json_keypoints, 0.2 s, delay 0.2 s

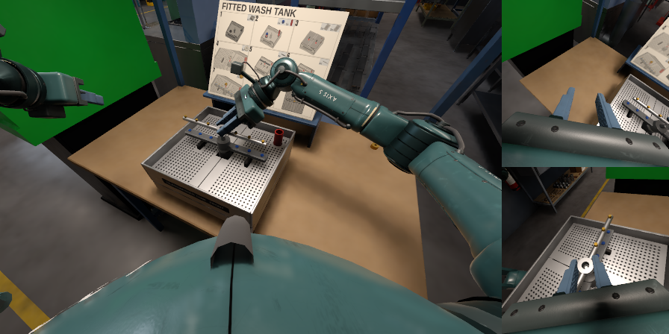R 525 45 209, -6 78 -63, 100 8 1, 26. L 514 337 309, 78 2 -63, 1 -100 -1, 40. Base. Head -4 50. Camera 106 -5 531, 64 -5 -77, -7 -100 0
{"right": {"points": [532.0, -48.0, 284.1, 501.7, 43.5, 208.9, 547.6, 47.3, 209.2]}, "left": {"points": [421.1, 334.6, 384.6, 514.5, 307.0, 308.5, 513.7, 366.7, 309.2]}, "base": [0.0, 0.0, 0.000], "head": [-0.071, 0.871]}

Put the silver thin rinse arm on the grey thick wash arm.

{"right": {"points": [532.0, -47.9, 262.1, 507.0, 44.0, 187.0, 542.4, 46.9, 187.3]}, "left": {"points": [421.0, 334.6, 384.6, 514.5, 307.0, 308.5, 513.6, 366.6, 309.2]}, "base": [0.1, 0.2, 0.000], "head": [-0.072, 0.869]}
